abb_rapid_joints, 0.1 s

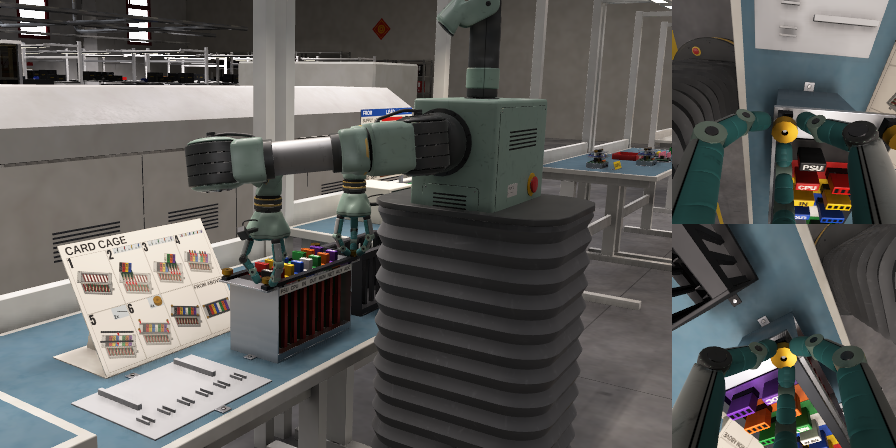R joints 72 36 -82 120 -143 117 101, 410 -139 199, -1 0 -100, -52 86 1, 18, tips 0 -16 145, 15 6 145, -14 11 146. L joints 83 46 -96 121 -131 99 80, 412 197 199, 0 0 -100, 83 56 0, 30, tips 0 23 146, 20 -12 146, -19 -11 146. Torso joints 452. Base. Camera -562 1376 627, 55 -81 -20, -83 -56 2
T_ROB_R: MoveAbsJ [71.8,36.3,-81.5,119.6,-142.6,116.7,101.4], vmax, fine, tool0;
T_ROB_R: g_MoveTo 17.7;
T_ROB_R: Set_thumb [0.0,-16.3,145.4];
T_ROB_R: Set_index [15.5,5.8,145.3];
T_ROB_R: Set_middle [-13.7,11.2,146.2];
T_ROB_L: MoveAbsJ [83.2,45.8,-96.5,121.1,-130.6,99.4,79.9], vmax, fine, tool0;
T_ROB_L: g_MoveTo 29.5;
T_ROB_L: Set_thumb [0.0,22.7,146.3];
T_ROB_L: Set_index [20.2,-11.5,145.9];
T_ROB_L: Set_middle [-19.4,-11.3,146.2];
Set_torso [451.8];
Set_base [0.0,0.0,0.0];

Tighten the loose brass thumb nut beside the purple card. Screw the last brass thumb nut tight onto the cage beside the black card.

T_ROB_R: MoveAbsJ [71.8,36.1,-81.3,119.2,-142.5,116.9,101.7], vmax, fine, tool0;
T_ROB_R: g_MoveTo 2.7;
T_ROB_R: Set_thumb [0.0,6.1,132.4];
T_ROB_R: Set_index [-18.5,2.7,124.3];
T_ROB_R: Set_middle [10.2,-16.7,122.2];
T_ROB_L: MoveAbsJ [82.8,45.8,-96.0,121.1,-130.9,99.8,82.2], vmax, fine, tool0;
T_ROB_L: g_MoveTo 29.6;
T_ROB_L: Set_index [20.3,-11.6,145.9];
T_ROB_L: Set_middle [-19.5,-11.2,146.1];
Set_base [-0.1,-0.1,0.0];
